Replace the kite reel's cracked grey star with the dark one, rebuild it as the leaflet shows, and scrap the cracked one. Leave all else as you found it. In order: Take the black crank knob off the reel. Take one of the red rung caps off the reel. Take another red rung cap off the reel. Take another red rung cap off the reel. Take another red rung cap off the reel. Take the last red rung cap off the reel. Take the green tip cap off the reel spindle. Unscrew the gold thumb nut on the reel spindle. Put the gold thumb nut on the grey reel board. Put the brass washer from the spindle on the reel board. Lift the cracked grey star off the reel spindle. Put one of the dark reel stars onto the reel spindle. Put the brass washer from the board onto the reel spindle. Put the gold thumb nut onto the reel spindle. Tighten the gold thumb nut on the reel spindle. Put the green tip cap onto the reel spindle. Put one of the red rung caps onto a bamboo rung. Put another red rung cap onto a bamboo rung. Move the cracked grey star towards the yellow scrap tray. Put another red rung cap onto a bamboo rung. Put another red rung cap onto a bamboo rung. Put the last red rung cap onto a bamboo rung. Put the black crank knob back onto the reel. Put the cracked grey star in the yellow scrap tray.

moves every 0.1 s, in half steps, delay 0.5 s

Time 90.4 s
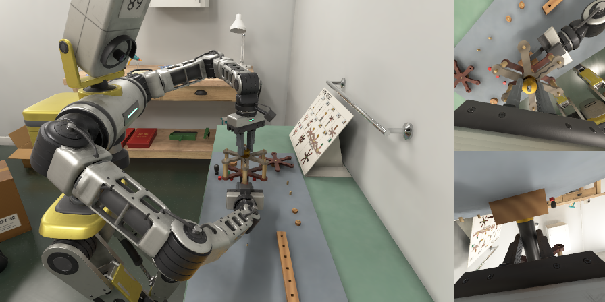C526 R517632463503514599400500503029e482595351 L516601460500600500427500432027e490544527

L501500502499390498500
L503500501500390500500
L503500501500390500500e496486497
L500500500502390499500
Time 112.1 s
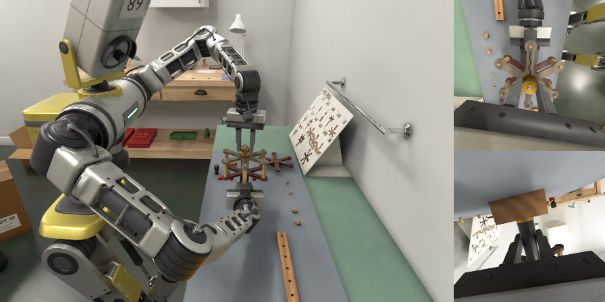C526 R516632463503514599400500503029e482595351 L516599460500600500403500523029e485524521

L502466504
R500500500500500500531 L501462506500502500500
L501472511500512500500
L500486513500528500500
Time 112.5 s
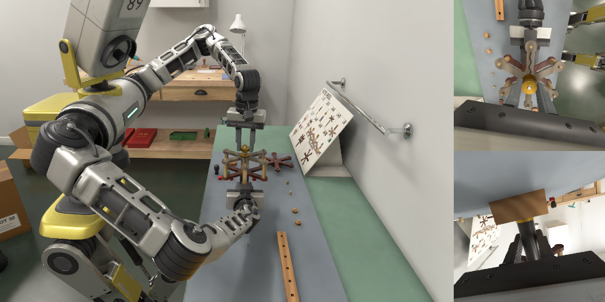C526 R516632463503514599400500503029e482595351 L516598460500600500403500522029e484522521

L500496522500546500500
R499500498 L499500534500564500500e488514530
R500498487 L499500547500584500500e483518542
R498496470 L499500556500598500500e479526548
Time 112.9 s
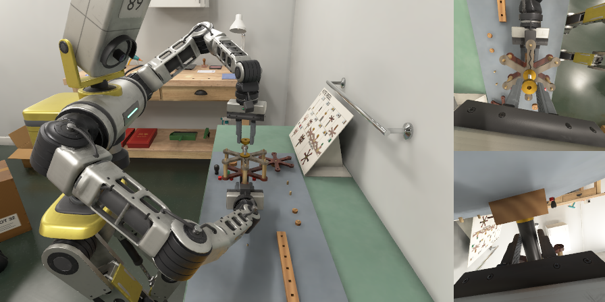C526 R516632463503514599400500503049e482595351 L516592461500600500403500524029e483521522

R499492447 L499500561500606500500e477530549
R497490430 L499500561502608499500e475530548
R497488417 L498500559502608499500e473530545
R497488412 L499500561501608502500e471528541
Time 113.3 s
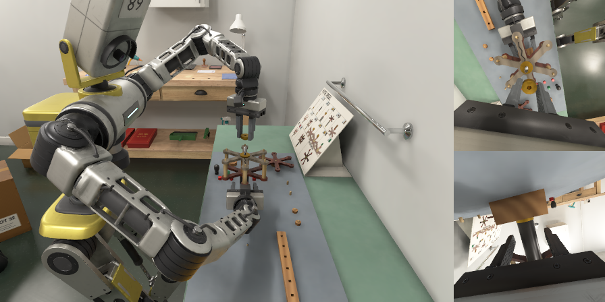C526 R516632461503514599400500503060e482594350 L516591468500600500426500567029e480524530

R497486417 L499502561501608502500e470528539
R498488428 L499504556500608500500e472526534
R498494445 L499508552502608499500e473526531
R498496463 L500512549502608499500e477524525
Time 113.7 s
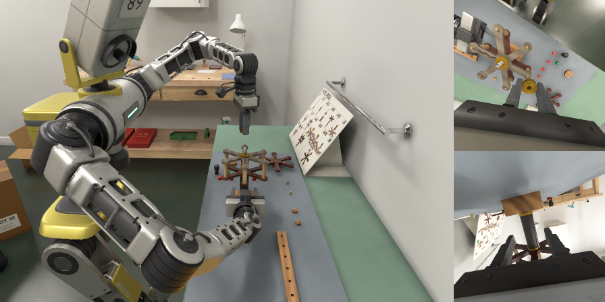C526 R516630447504515599400500504060e478590339 L516591482500600500496500600029e474531540

R498498483 L500518545500604500500e477524522
L500524540500598500500e480522519
L499532538500580500500
L498546537500558500500
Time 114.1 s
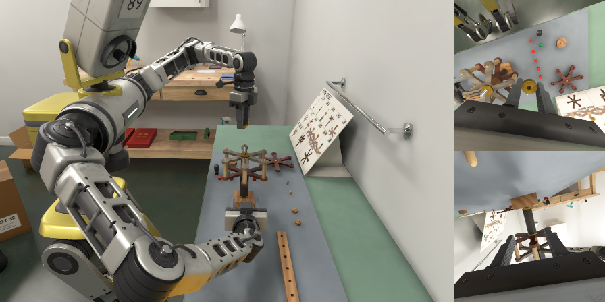C526 R516628431504515599400500504060e472586329 L516592494500600500569500572029e468537548

R500500500 L501570533502530499500
L502590526502510499500
L500602513
L498604505
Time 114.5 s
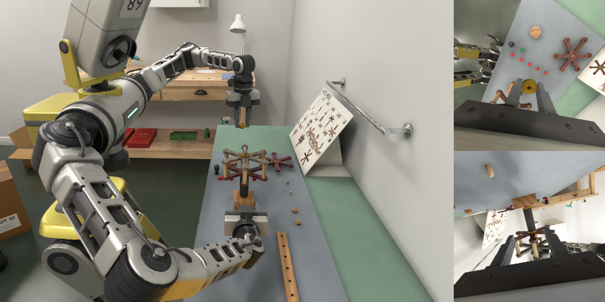C526 R515627429503514599400500503060e471585328 L516597503500600500599500510029e463542553

L500604500e515524495
L500604500e522520489
L500596500
L500582500
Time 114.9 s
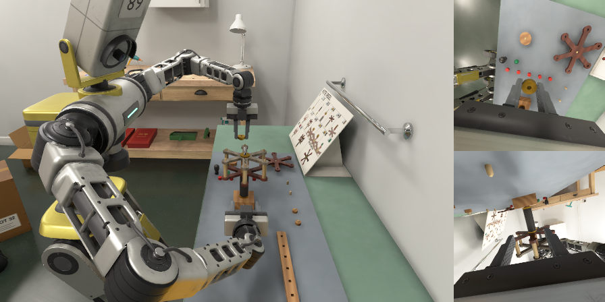C526 R515627429503514599400500503060e471585328 L516615509500600500600500497029e462549555

L500560500
L500540500
L500526500
L500520500
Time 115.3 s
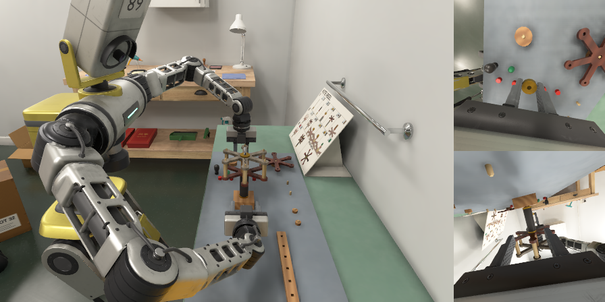C526 R515628429503514599400500503060e471585328 L515638509500600501600500497029e466554553

hold
hold
hold
R499496498496498497500
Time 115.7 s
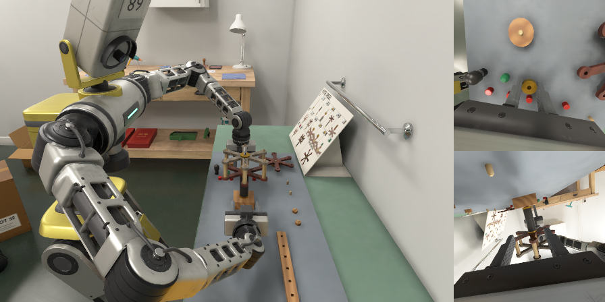C526 R515627429503514599400500503060e471585328 L515648509500600500600500497029e469558551

R497492495490494494500 L500496500
R495486489482488491500
R493480486477484489500 L500498500500500500515
R494478483473484486500
R494478483472482485500e521428501
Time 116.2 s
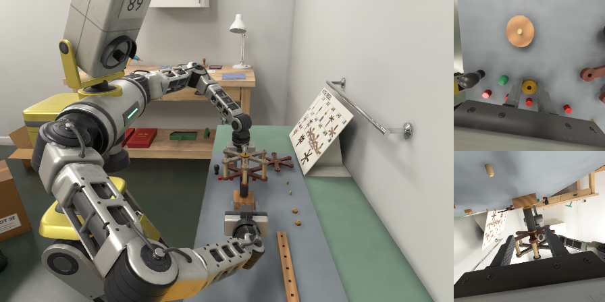C526 R515627429503514599400500503060e471585328 L515649509500600501600500497029e469559551

R494478483472482485500
R494478483471482487500 L500498500
R494478483471482487500 L500482500
R494478483472482485500 L500462500
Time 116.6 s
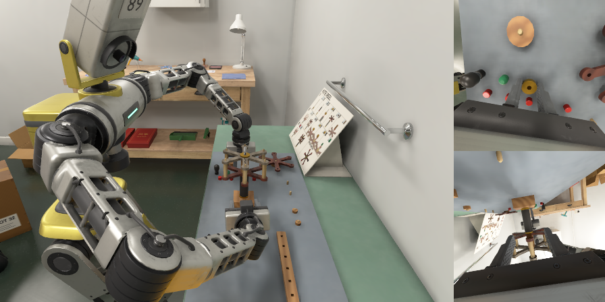C526 R514625427497526597400506495060e473577326 L515649509500600500600500497030e469559551

R494478483472482485500 L500436500
R497478484471480487500 L502414499e478470513
R497478486471480487500 L500402500e478466511
R499480485472482485500 L500398500e481466507
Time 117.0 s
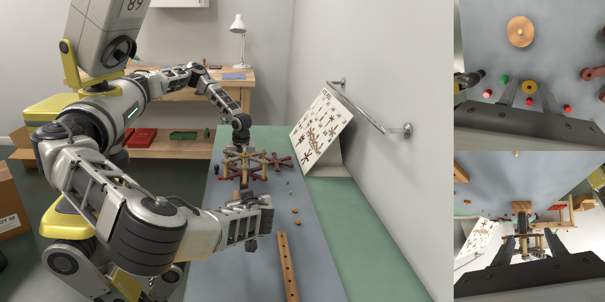C526 R513619423488548587404515478060e477558327 L515648509500600501600500497044e468558551

R497480486472482485500 L499398498
R498476487472482485500 L500396496
R501476488471482487500e503456525 L500400487
R503474487471484487500 L501406470
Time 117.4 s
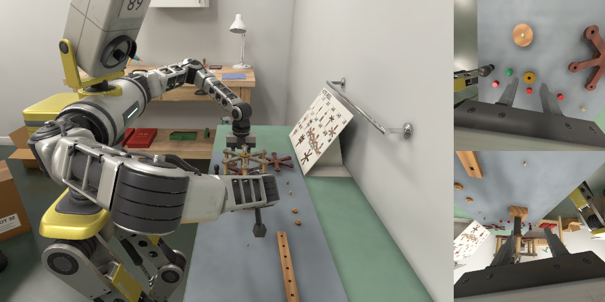C526 R512614419483567572410519461060e479545331 L515633509500600500600500497044e464552554

R504470489473484486500 L501422448
R502468490472482485525 L501440430
R505468491472482485500 L502462414
R505468491473482486500 L503478403e555466448
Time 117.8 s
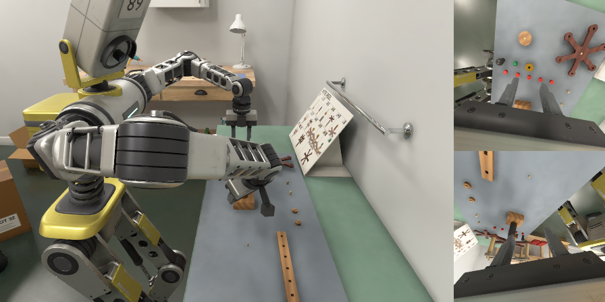C526 R511610416483582555418519446060e480534336 L515610508501600500600499497044e461546555

R505468493471482487500 L502492396e558470440
R506468495471482485500 L502498396e557474434
R507468496473482486500 L501502402e551478432
R507472496476484487500 L502500410e544484436
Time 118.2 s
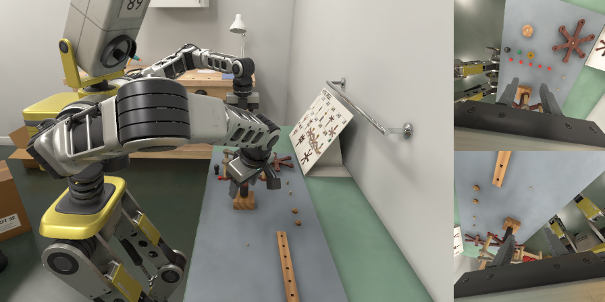C526 R512603414487593534428515432060e479524343 L516594496500600501600500497044e469539548

R504478500482488491500 L501500430e533492450
R503486501488492493500 L500500455e521494465
R503492501494496496500 L500500478
hold
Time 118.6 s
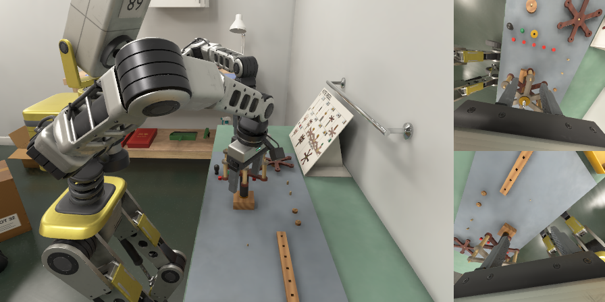C526 R513596413494599512439506421085e478515352 L516593474500600501600500497044e481533534

hold
hold
hold
L500514500
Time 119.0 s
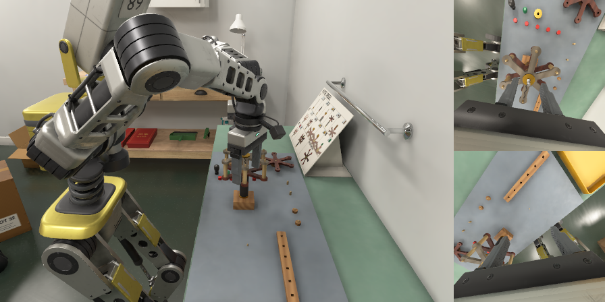C526 R514592412500600500446500416085e477511357 L516593460500600501600500497044e487531525

L500528500
L500538500
L500542500
L500534500
L499520498
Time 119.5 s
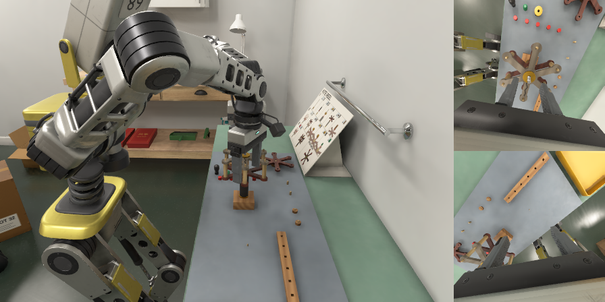C526 R515592412500600500446500416085e477511357 L516593460500600500600500497044e487532525

L500510500
hold
hold
L500498500500500500460
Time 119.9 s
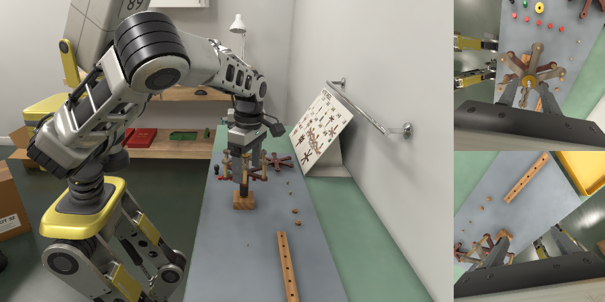C526 R515592412500600500446500416085e477511357 L516601460500600501600500497044e488536525

L500498500500500500460
L500500500500500500469
hold
L500498500
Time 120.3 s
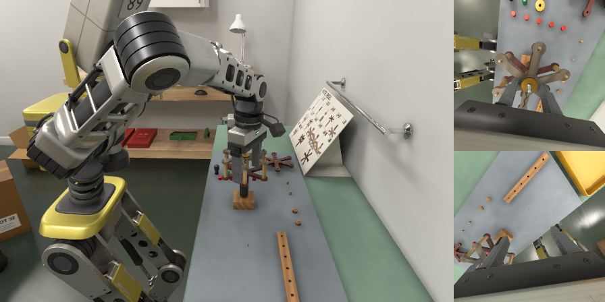C526 R515592412500600500446500416085e477511357 L516603460500600501600500497044e489536525

L500488500
L500476500
L500460500e491478500
L501448502e489474501
L504456512e487480509
